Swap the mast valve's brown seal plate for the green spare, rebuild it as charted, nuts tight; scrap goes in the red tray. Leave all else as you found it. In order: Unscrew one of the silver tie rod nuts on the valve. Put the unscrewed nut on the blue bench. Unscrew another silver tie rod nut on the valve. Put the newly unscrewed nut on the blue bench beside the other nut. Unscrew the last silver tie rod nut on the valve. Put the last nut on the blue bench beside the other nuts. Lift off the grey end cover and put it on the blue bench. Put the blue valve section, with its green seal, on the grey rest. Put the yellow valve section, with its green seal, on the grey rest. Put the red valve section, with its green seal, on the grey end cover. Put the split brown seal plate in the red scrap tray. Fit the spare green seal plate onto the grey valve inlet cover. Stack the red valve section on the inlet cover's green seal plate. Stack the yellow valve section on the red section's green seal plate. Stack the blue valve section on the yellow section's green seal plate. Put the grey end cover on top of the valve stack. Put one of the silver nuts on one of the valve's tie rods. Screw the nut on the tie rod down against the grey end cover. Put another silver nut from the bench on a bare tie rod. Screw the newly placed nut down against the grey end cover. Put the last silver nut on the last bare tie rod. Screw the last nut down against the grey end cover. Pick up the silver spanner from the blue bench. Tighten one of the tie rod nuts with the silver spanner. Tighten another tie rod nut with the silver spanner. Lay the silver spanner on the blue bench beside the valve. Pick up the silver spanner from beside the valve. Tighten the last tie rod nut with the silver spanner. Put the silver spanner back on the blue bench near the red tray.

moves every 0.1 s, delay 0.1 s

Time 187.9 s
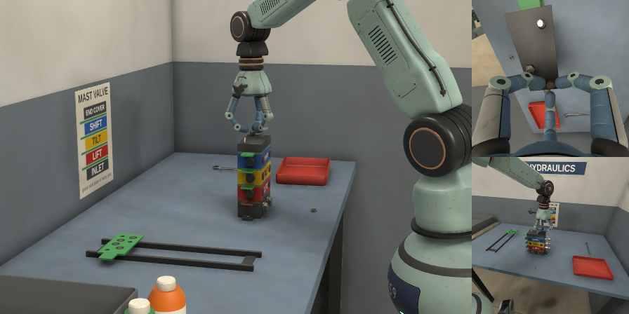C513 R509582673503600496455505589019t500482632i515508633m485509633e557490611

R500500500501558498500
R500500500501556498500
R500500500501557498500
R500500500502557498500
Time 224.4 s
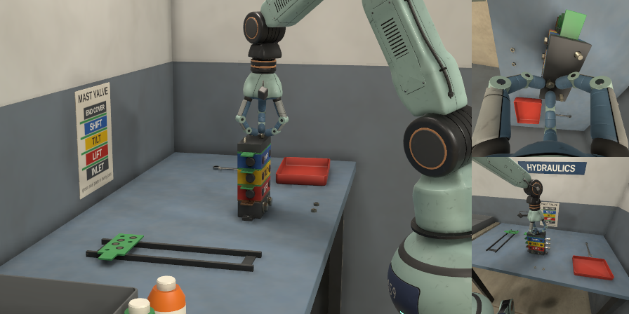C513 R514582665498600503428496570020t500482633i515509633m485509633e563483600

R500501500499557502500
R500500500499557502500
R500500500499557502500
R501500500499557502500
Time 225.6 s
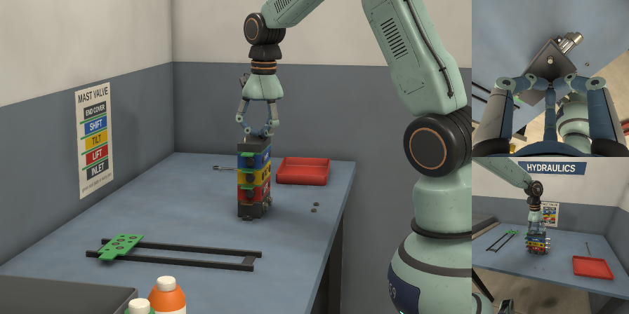C513 R514583665498600503600502491008t500488633i511506633m490506633e563483600

Rt500503498i496498497m504497497
Rt500504497i495497495m505497495
R500502500500496500500i495498495
R500501500500476499500
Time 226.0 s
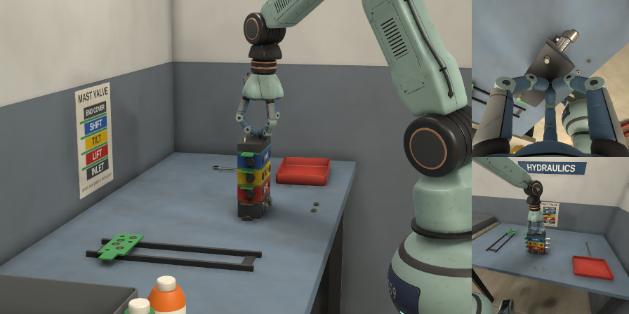C513 R514582665498600504600502491007t500488633i511506633m490506633e563483600

R500501500501454498500t500505497i494497495m506496495
R500501500501443498500i493496495
R500501500501443498500t500505497i492496495m507495495
R500501500501442498500t500506497i491495494m508495494
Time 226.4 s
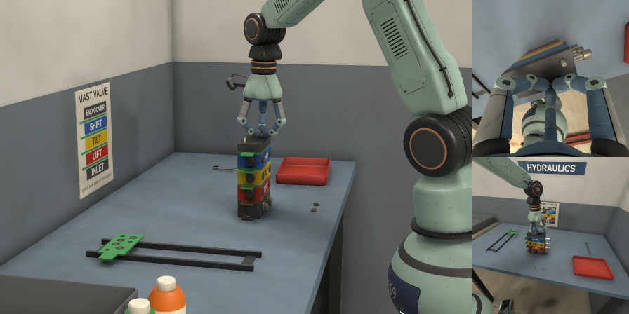C513 R514582665498600504577499563007t500489632i511506633m490506633e563483600

R500501500501442498500
R500501500501442498500t500507496i490494493m509494493
R500501500501444498500i489494492m510493492
R500501500501443498500
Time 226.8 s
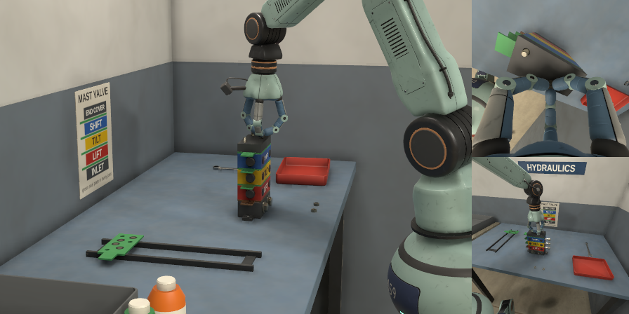C513 R514582665498600503501497600007t500489632i511506633m490506633e563483600

R500501500501443498500t500508495i488493491m511492491
R500501500501442498500i487492490m512492490
R500501500501442498500t500509494i487492489m513491489
R500501499502442498500
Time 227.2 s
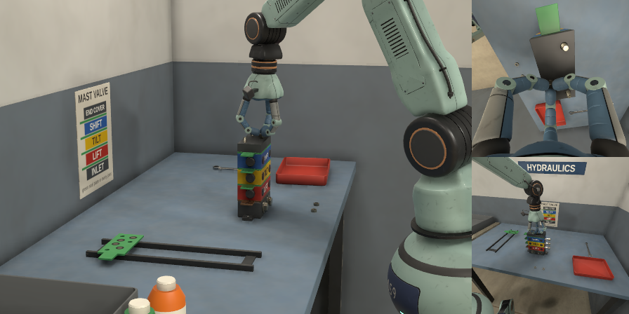C513 R514582665497600503425496566007t500489632i511506633m490506633e563483600

R500501499502442498500t500510493i485491488m514491487
R500501499501443497500
R500501499501442497500t500511493i484491487m516490486
R500501499501442498500
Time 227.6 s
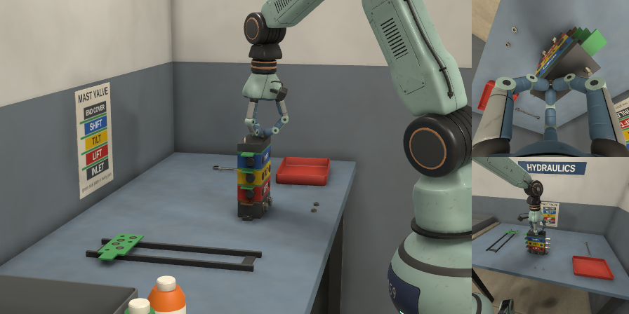C513 R514582665498600503401498484007t500489633i510506633m490506633e563483600

R500501499501443498500t500512491i483490485m517489484
R500501499501442498500
R500501499501442498500t500513490i482490484m518489483
R500501499502443498500
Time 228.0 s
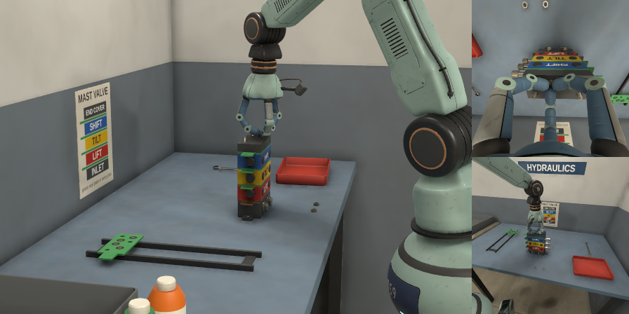C513 R514582665498600503449501414007t500489633i510506632m490506633e563483600

R500501499502442498500t500514490i481489483m519488482
R500501499501442498500
R500501499501447498500t500511492i485492488m515491487
R501501499501468499500t500504497i495497496m506497496
